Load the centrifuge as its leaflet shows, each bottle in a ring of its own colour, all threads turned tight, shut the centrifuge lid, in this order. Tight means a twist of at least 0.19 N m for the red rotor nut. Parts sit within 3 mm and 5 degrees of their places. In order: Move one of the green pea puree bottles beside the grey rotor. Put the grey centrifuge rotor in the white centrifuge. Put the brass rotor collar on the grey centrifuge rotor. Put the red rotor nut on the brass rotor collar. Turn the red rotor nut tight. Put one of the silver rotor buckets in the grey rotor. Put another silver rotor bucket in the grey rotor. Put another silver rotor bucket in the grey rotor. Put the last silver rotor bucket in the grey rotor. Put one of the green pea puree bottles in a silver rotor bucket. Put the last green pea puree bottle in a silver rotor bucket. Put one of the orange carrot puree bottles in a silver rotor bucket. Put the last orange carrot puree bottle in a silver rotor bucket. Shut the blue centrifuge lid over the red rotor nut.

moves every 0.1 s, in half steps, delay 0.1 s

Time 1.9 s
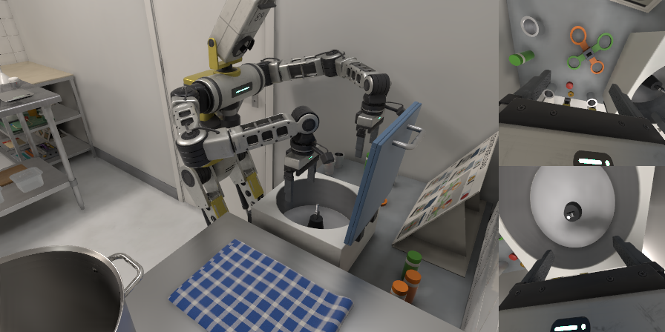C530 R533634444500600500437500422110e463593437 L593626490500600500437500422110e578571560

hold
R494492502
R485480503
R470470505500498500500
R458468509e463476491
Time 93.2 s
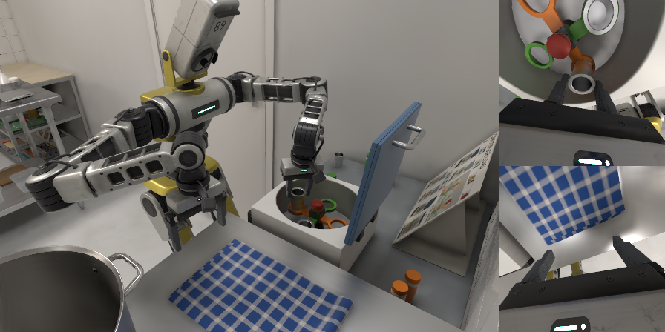C530 R469625390500600500424500434110e399588388 L533641450497598519401500485047e551581509

L500546500e498516494
L500540500
L500530500
L500516500
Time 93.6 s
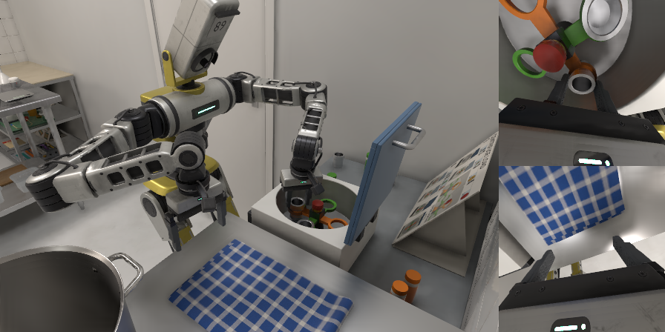C530 R469625390500600500424500434110e399588388 L532651450497598519401500486047e550585508

hold
L500500500
hold
L501500502500500500517
hold
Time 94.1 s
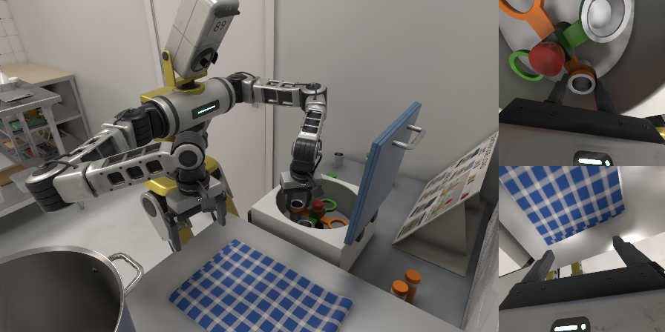C530 R469625390500600500424500434110e399588388 L532652450497598519401500485047e550586508

L500500500
hold
L500498500
L500484500
L503464505
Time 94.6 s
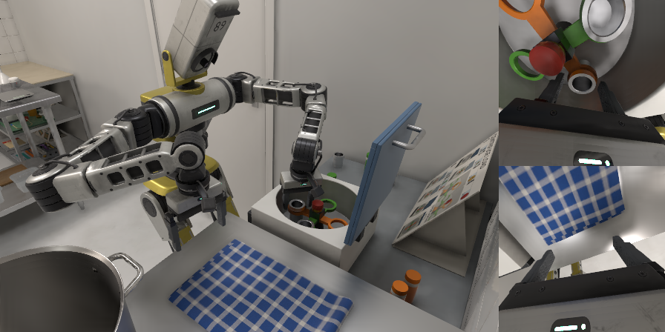C530 R469625390500600500424500434110e399588388 L532651450497598519401500485064e551586509

L516444523503496501500
L530434545504492502500
L545438571505486504500
L557450592505484504500e532474591
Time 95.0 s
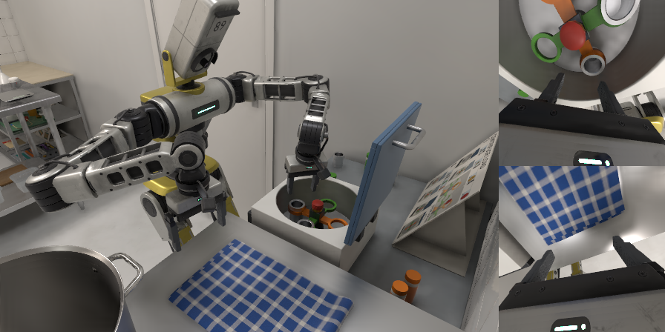C530 R469625390500600500425500434110e399588388 L536641455496598520402500483064e553581514

L560472604505482504500e529484605
L559490610506480506500e523494610
L560506611506480506500
L562514610505480504500
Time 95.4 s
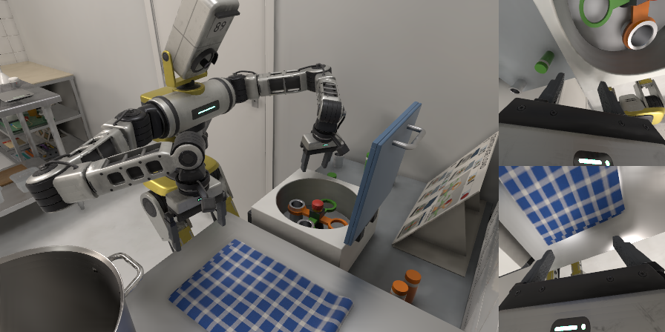C530 R469625390500600500424500434110e399588388 L550634479489597523405497467064e559578536

L560522611507480503500
L559528610507480503500
L558532608506480501500
L559532607506478501500e482512582
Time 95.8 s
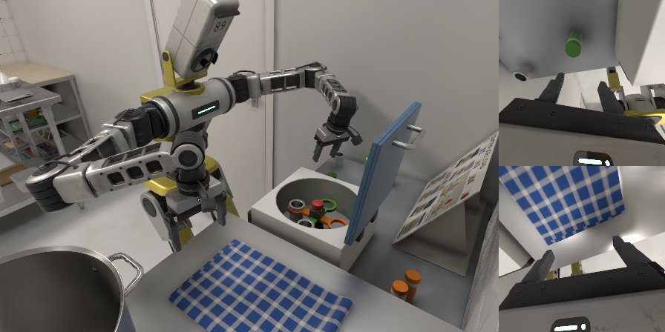C530 R469625390500600500424500434110e399588388 L563639503483596524412496453064e560582558

L559532607507478500500e478508575
L558534608507480500500e477514566
L558534608506480501500e477514556
L558534605506480501500
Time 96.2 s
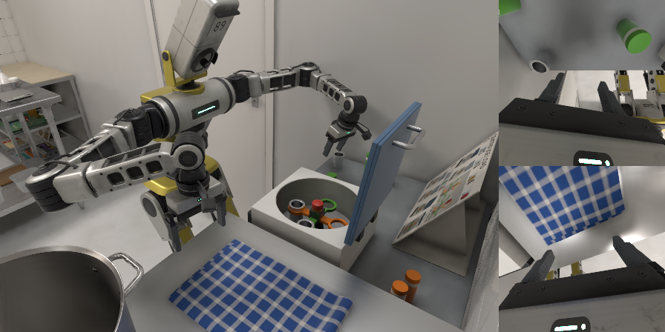C530 R469625390500600500425500434110e399588388 L576647527479594525420498440064e555585575

L552532595504482499500
L544530584504484499500
L532526558504488499500
L521520534
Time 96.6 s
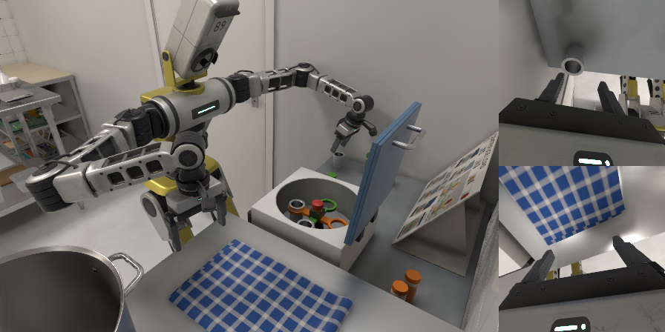C530 R469625390500600500424500434110e399588388 L587653546474594525429499430064e552587583

L510512515502498499500
hold
hold
hold
hold
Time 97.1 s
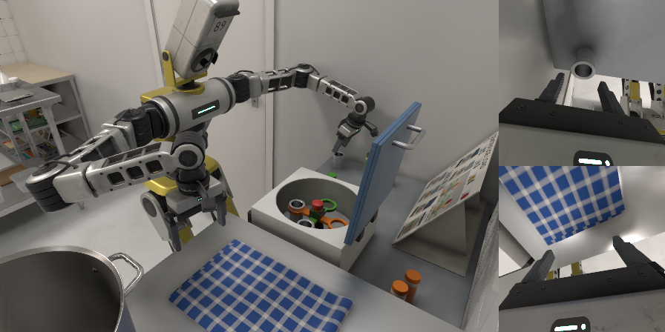C530 R469625390500600500424500434110e399588388 L588656549474593525430500428064e551588584

L500516500
L500532500
L500538500
L500532500
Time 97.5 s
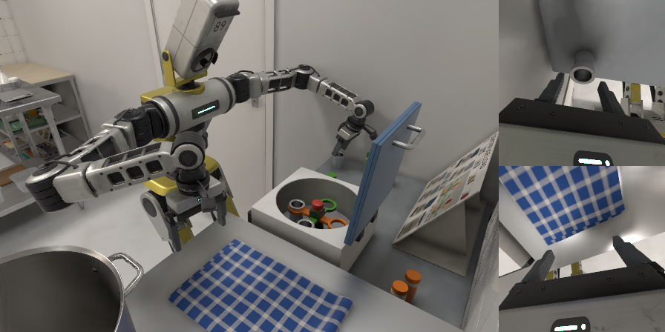C530 R469625390500600500425500434110e399588388 L588660549474593525430500428064e552589583

L500518500
L500506500
hold
hold
L500500500500500500460
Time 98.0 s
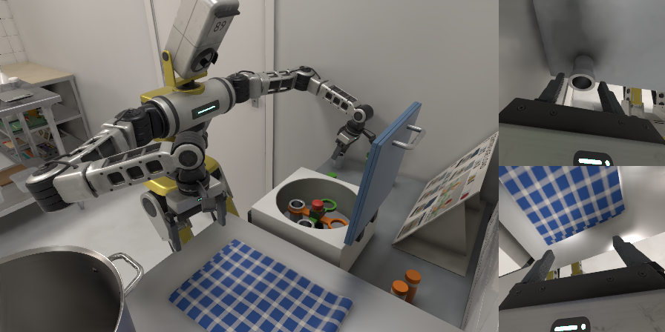C530 R469625390500600500425500434110e399588388 L588663549474593525430500428064e552590582

L500500500500500500460
L500500500498500501460
L500500500500500500490
L499498498500500500490
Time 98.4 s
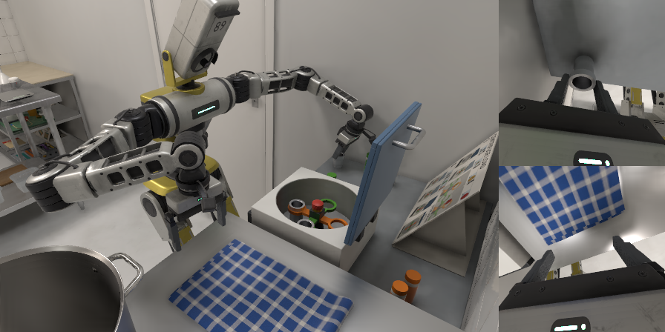C530 R469625390500600500425500434110e399588388 L588663549474593525430500428047e552590582

L498484494500504500490
L497466485500510500500
L488452460500526500500
Re499500498 L478446431500542500500e512478475
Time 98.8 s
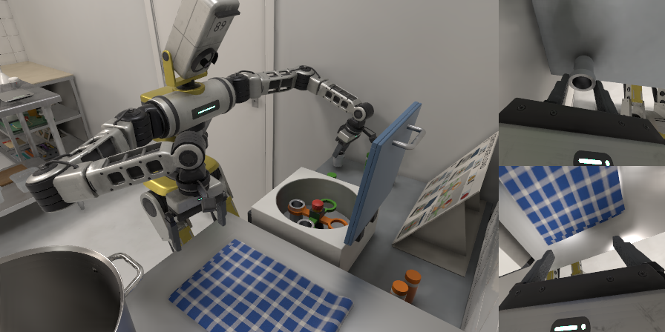C530 R469625390500600500424500434110e399588388 L588660548475593526428500431047e552590582

L472442411502556499500e520474458
L468440399500564500500e522474450
L467442392499568498500
L467442390499568498500
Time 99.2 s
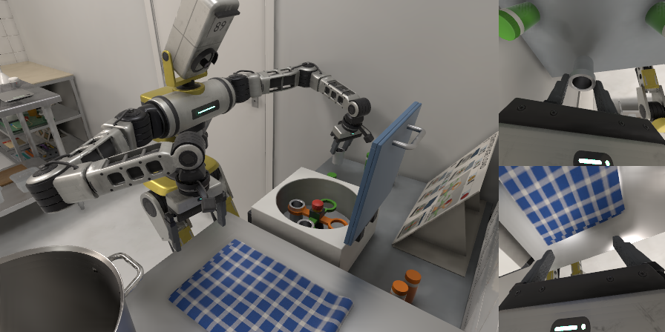C530 R469625390500600500425500434110e399588388 L582648530488593533407501464047e556585574

L467444390500568500500
L467446390498568501500
L466446388497568499500e508464418
L465446386497566499500e499448412
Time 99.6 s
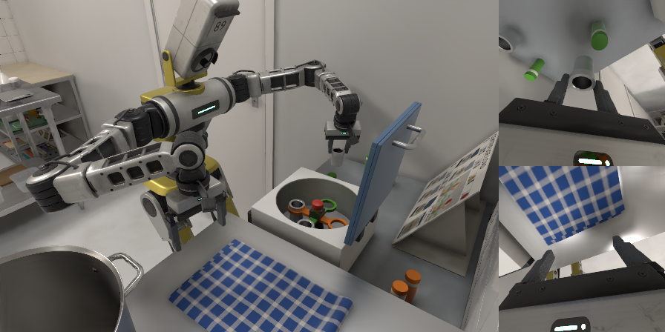C530 R469625390500600500424500434110e399588388 L575636506506594534401501515047e560580558

L465450386500566500500e492450409
L464454385500566500500e488464410
L463462383500564500500e482474408
L461474384500558500500e478482409
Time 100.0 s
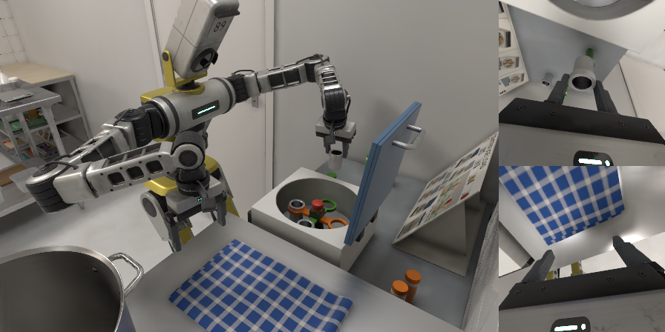C530 R469625390500600500424500434110e399588388 L567625481522594527421501561047e558570538

L463502395502552499500
L470530412502544499500
L479556437500532500500
L487566458500522500500
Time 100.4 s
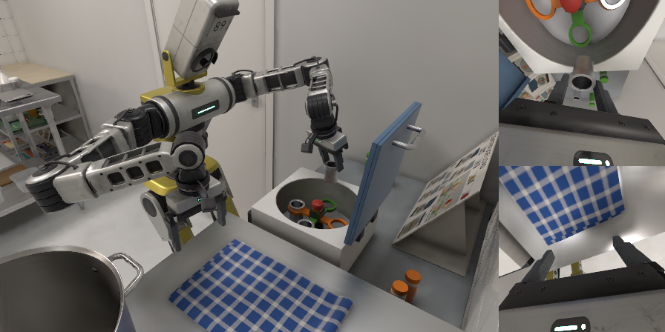C530 R469625390500600500424500434110e399588388 L559624458531593518450500587047e553569520

L494556480500512500500
L497534492
L500516500
L500506500500500500500
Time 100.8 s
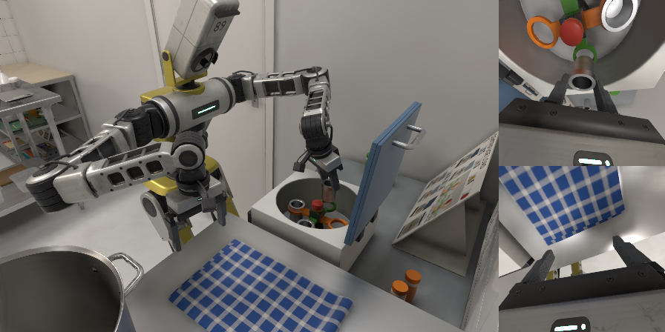C530 R469625390500600500425500434110e399588388 L557635452533593514460500592047e553575515

hold
hold
L499510503
L499522503
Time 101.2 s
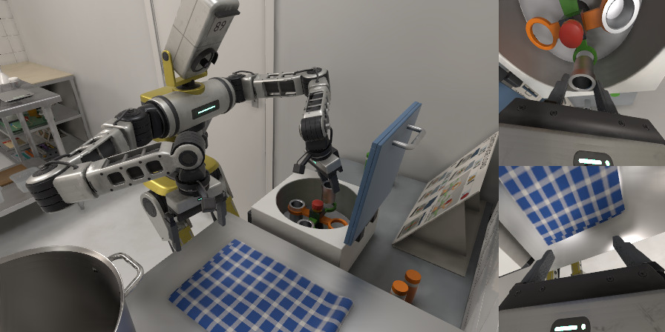C530 R469625390500600500424500434110e399588388 L557636452533593514460500592047e553576515

L499530503e501510497
L500534500e499510496
L499542498
L500548500
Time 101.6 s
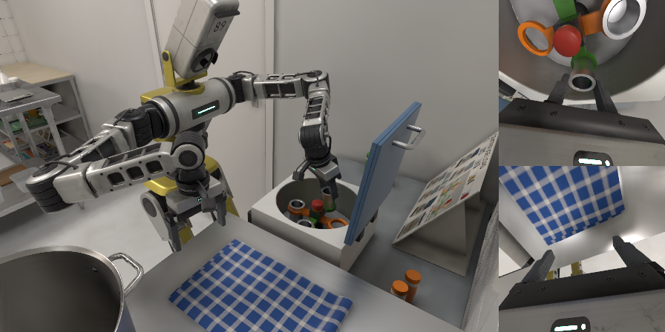C530 R469625390500600500424500434110e399588388 L557642453533593514460500592047e553578514

L500540500
L500530500
L500516500
hold
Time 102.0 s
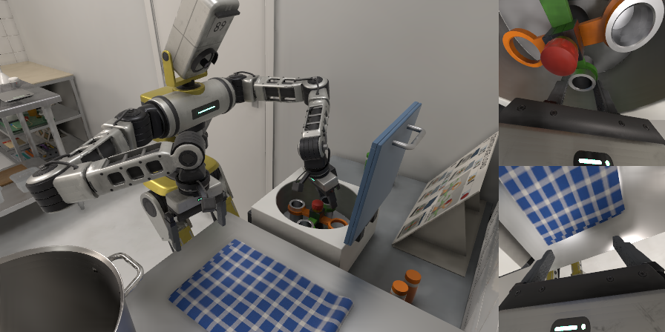C530 R469625390500600500424500434110e399588388 L557651453533593514460500592047e553582514

hold
hold
L500502500500500500517
hold
hold
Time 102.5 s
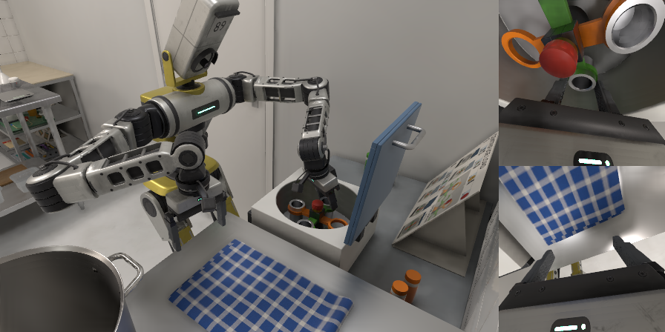C530 R469625390500600500425500434110e399588388 L557651453533593514460500592051e553583513

hold
L500490500
L500472500
L508450504499488503500
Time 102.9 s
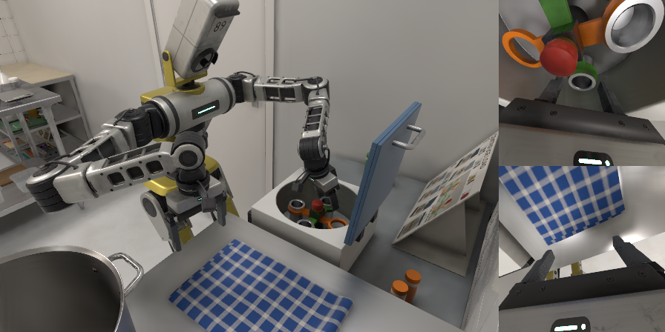C530 R469625390500600500425500434110e399588388 L557650453533593514460500592064e553583514

L519432511500468507500
L536430522498448511500e503472515
L549448537494436513500e510482529
L566474555490428514500e519496550
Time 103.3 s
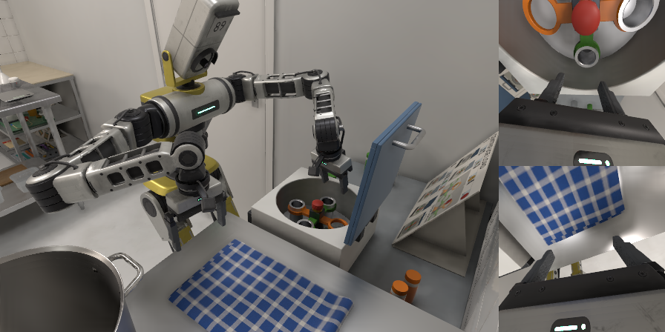C530 R469625390500600500425500434110e399588388 L561638455525595520441498581064e553577516

L578498570486420512500e526512567
L588516578482416509500e526518579
L592528580480416506500e523524581
L594532579479416502500e516522581
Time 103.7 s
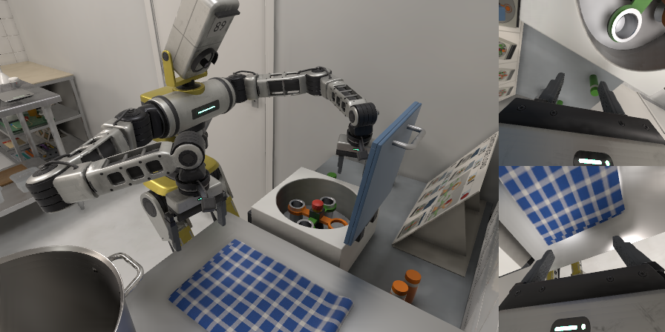C530 R469625390500600500424500434110e399588388 L580637471502599517404497527064e558579529

L593532578480418499500
L593534578482418495500
L595534578482418491500
L598534579482418488500
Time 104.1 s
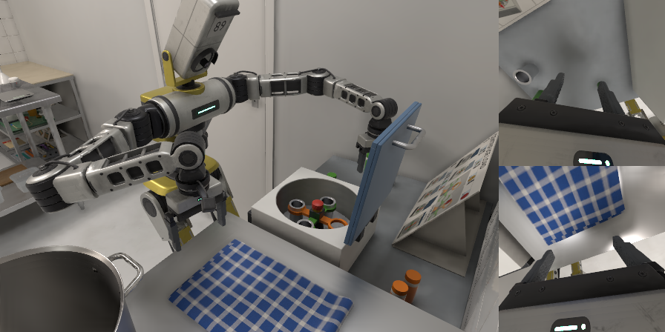C530 R469625390500600500425500434110e399588388 L600644488498600501406498466064e561584545

L598534579484418487500e498516540
L594534576488424486500e497512528
L587530569490430485500e497514517
L568528555493444486500
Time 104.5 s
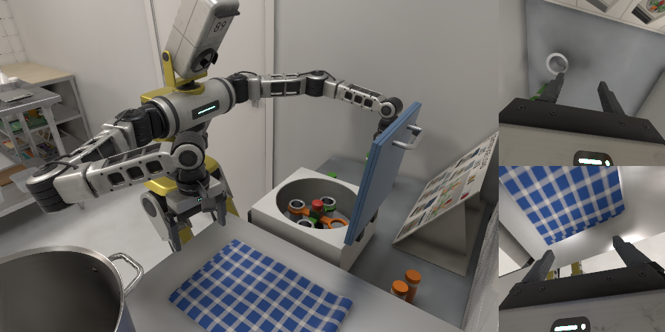C530 R469625390500600500424500434110e399589388 L621652505510599492441499419064e561588554

L546524537496464491500
L525516519498480494500
L509508506
hold
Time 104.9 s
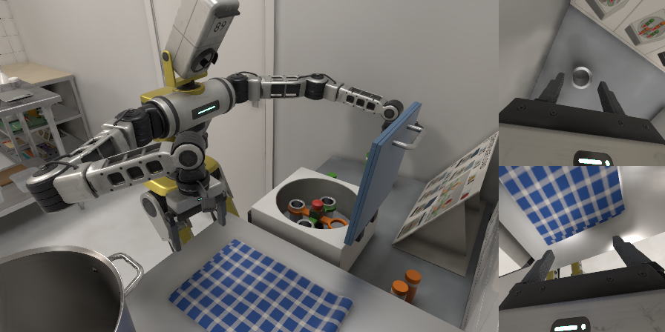C530 R469625390500600500424500434110e399588388 L630656512518598493463499407064e561591555

hold
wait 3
L501500497
hold
L499500498
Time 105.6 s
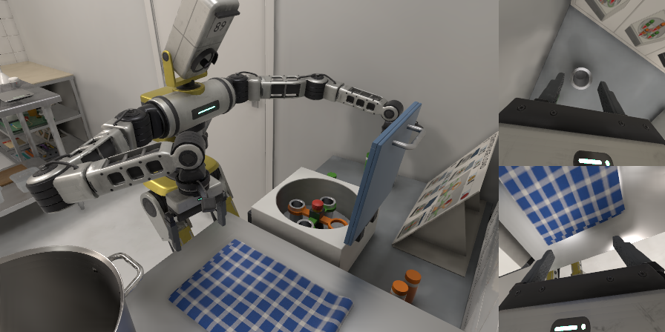C530 R469625390500600500425500434110e399588388 L630656512518598493463500407064e561591555

hold
hold
L498514501
L498530501
L498538501503500501500
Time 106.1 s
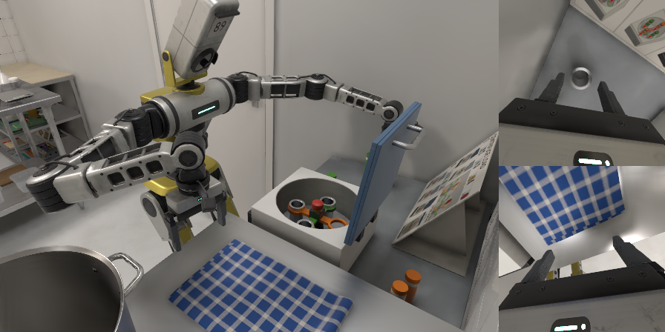C530 R469625390500600500425500434110e399588388 L630657512518598493463500407064e561592555

L500532500
L500518500500500500500
hold
hold
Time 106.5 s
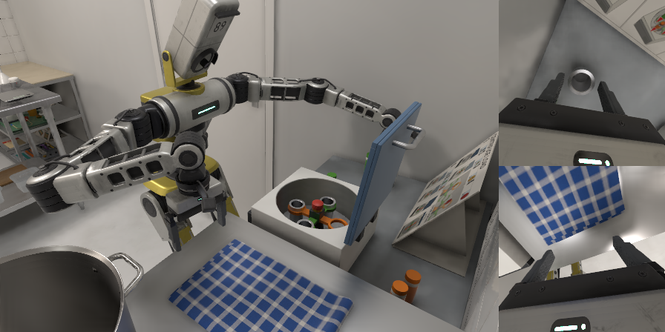C530 R469625390500600500425500434110e399588388 L630664512518598494463500407064e560595553

L500500500
L500500500500500500460
L500500500500500500460
L500500500500500500460
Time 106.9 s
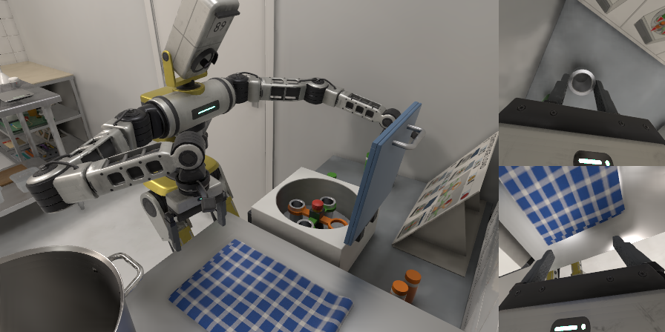C530 R469625390500600500424500434110e399588388 L630664512518598493463500407047e560595553

L500500500500500500490
L500498500500500500490
L496484498500502500490
L491464489500504500500
L473448467500510500500
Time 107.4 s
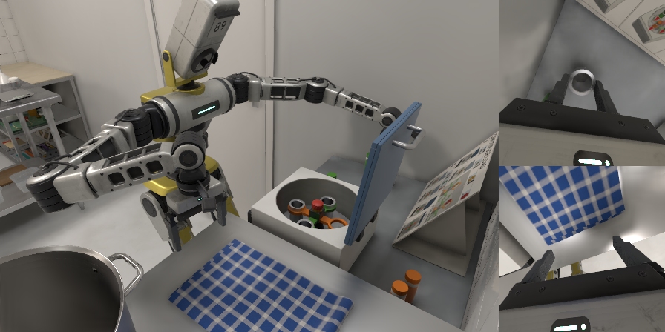C530 R469625390500600500424500434110e399589388 L630662512517598493462500407047e560594554

L453442445500516500500e500464514
L438436429500522500500
L429434420500526500500
L426436415500528500500
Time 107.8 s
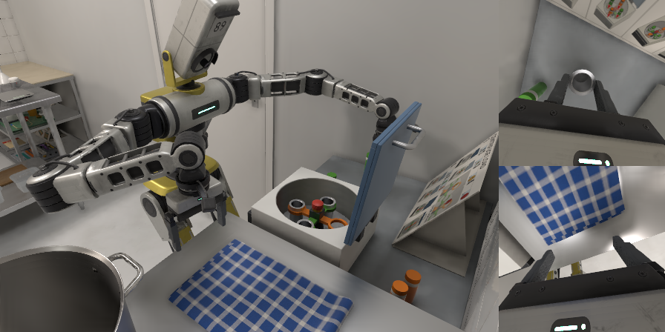C530 R469625390500600500424500434110e399588388 L619648499517598491450500413047e560587557

L425438413500530500500
L424438411501530502500e499466467
L424438411501528502500
L424440411500528500500
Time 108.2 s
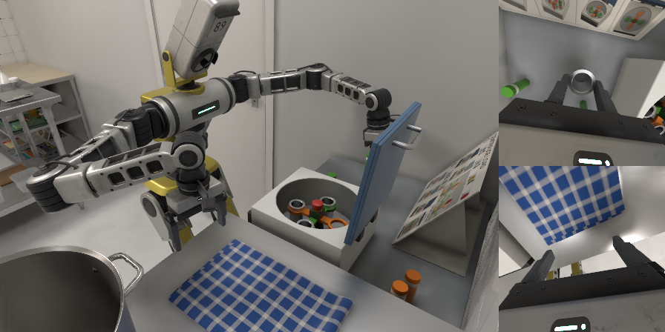C530 R469625390500600500425500434110e399588388 L602635480515598488432501426047e561581552

L421446411498530501500
L420454409498530501500
L418464406500530500500e489474430
L417478401500530500500
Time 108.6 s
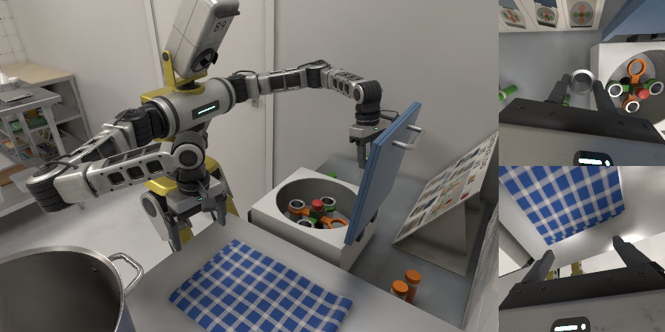C530 R469625390500600500425500434110e399588388 L587625463512598485420501441047e560576541

L419492400498528501500
L420516402498528501500
L426534407500528500500
L441550422500522500500e475520430
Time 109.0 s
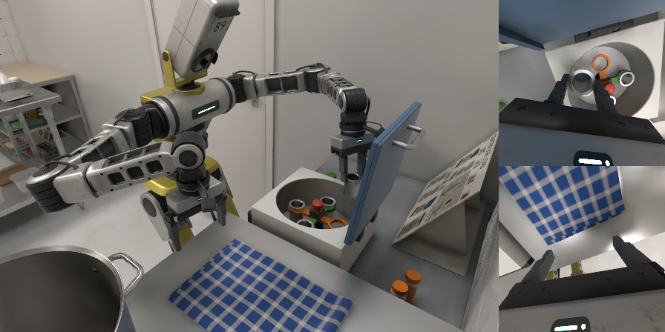C530 R469625390500600500425500434110e399588388 L567624440507598483407500462047e556575523

L459556438498516501500
L477548465498510501500
L490534485
L498518494499502498500
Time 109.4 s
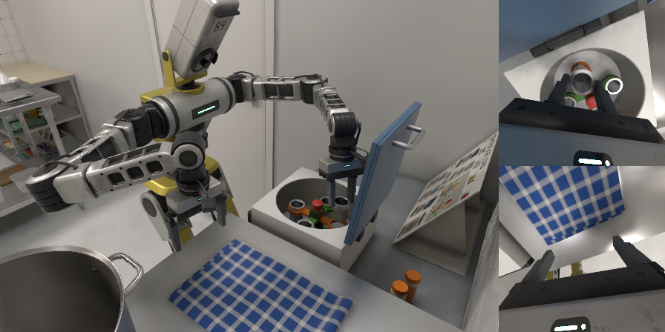C530 R469625390500600500425500434110e399588388 L559635428505598482404500472047e551580511

hold
hold
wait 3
L499500503
hold
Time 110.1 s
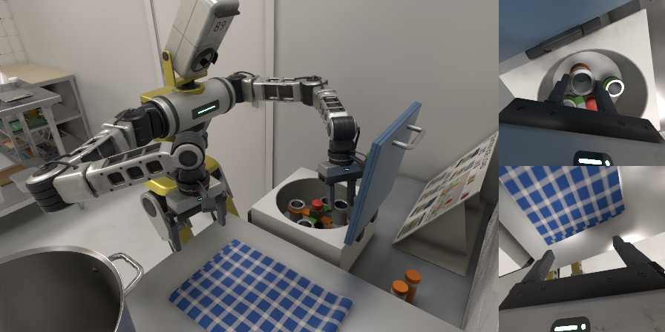C530 R469625390500600500424500434110e399588388 L559636428505598482404500473047e551581510

hold
hold
L501510502501500502500
L501522502
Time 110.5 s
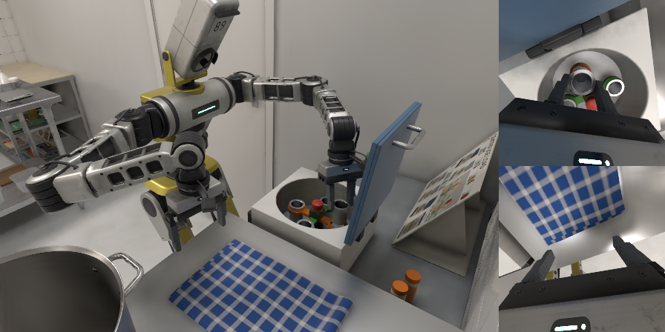C530 R469625390500600500424500434110e399588388 L559637428505598482404500473047e551581510

L500530500501500502500
L500532500
L500540500
L500546500
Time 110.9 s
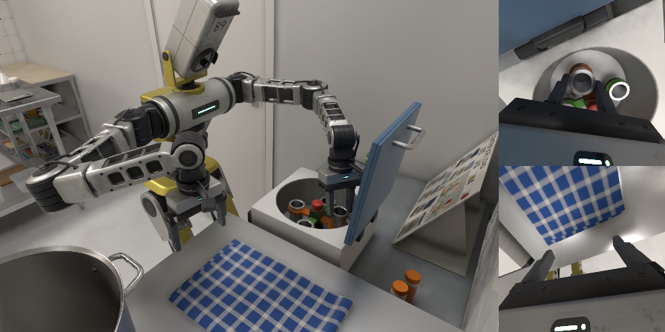C530 R469625390500600500424500434110e399588388 L559642428504598482404499473047e551584510

L500540500
L500530500e500508500
L500516500
hold
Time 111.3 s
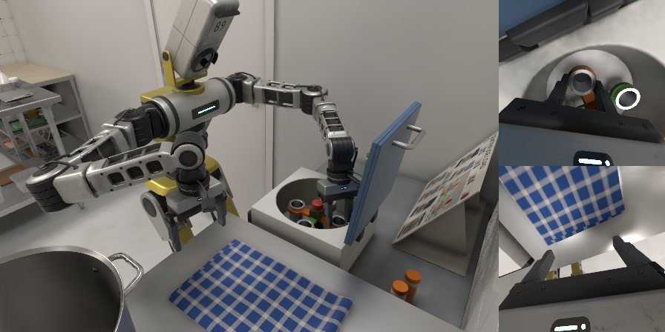C530 R469625390500600500424500434110e399588388 L559652429504598482404499473047e551588510

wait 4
L498502501
hold
hold
hold
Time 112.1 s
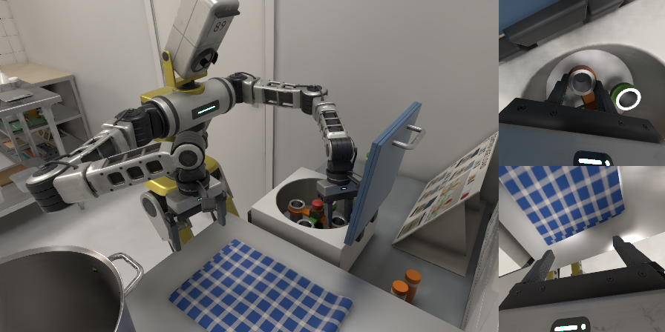C530 R469625390500600500425500434110e399588388 L559652429505598482404500473047e551588510

L500502500500500500513
hold
hold
hold
L500490500
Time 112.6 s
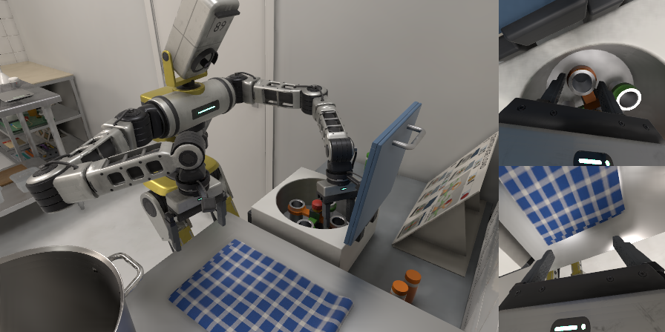C530 R469625390500600500425500434110e399588388 L559652429505598482404500473060e551588510

L500472500
L506452516503494498500
L513436542507484496500
L526436572506474494500
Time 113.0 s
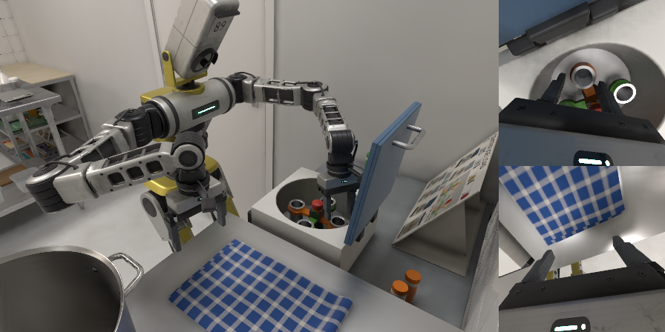C530 R469625390500600500424500434110e399588388 L559646430506598483404501471060e552586511

L540446596507466496500e528458578
L554464610507460500500e526468586
L562482615507460503500e522484591
L564500618506460506500e518498592
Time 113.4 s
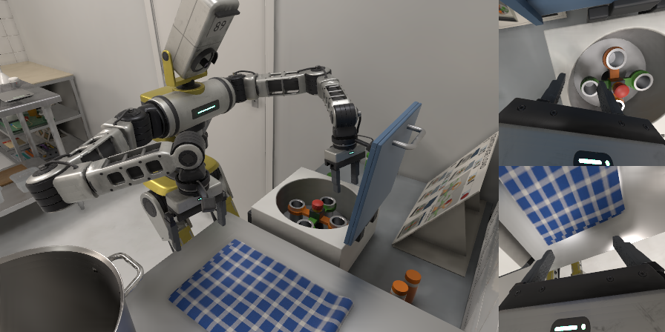C530 R469625390500600500425500434110e399588388 L568635449512599490414505449060e557577526

L565508615503460508500e512504590
L564512614502460506500
L564518614502460506500
L563522612502460506500
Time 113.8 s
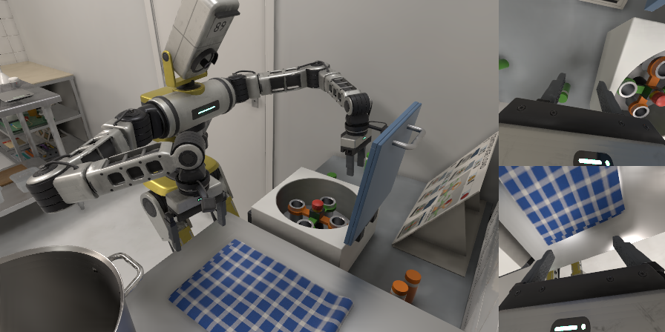C530 R469625390500600500424500434110e399589388 L583636477510599495435503424060e560578547

L564522611503460505500
L564522611503460505500e491512562
L564524611502460506500e487506557
L564524611502460506500
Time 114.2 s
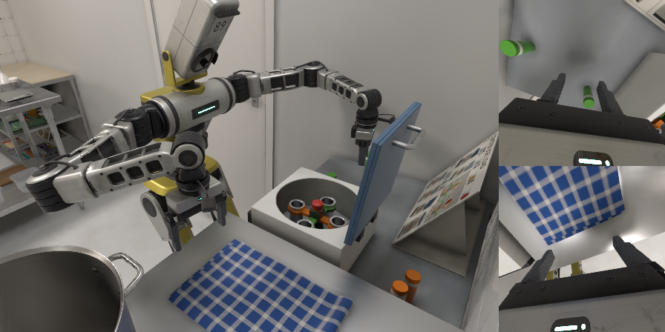C530 R469625390500600500424500434110e399588388 L597641501506600499461501408060e559582562

L563524609501462504500
L560522604501462504500
L556522598501466504500
L544520577499472503500
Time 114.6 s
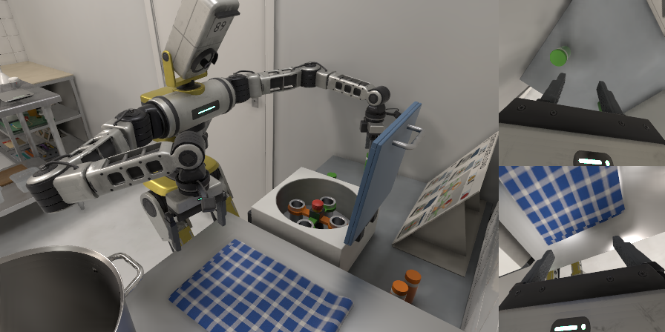C530 R469625390500600500424500434110e399589388 L611646524501600500489500401060e557584571

L532516551498480501500
L519512528500490500500
hold
L501502502
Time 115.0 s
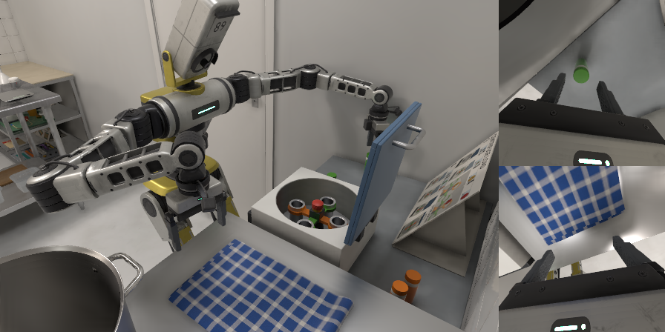C530 R469625390500600500424500434110e399589388 L617649534500600500501500400060e556587573

hold
hold
L500514500500500500491
L501528502
L501542502e504508495
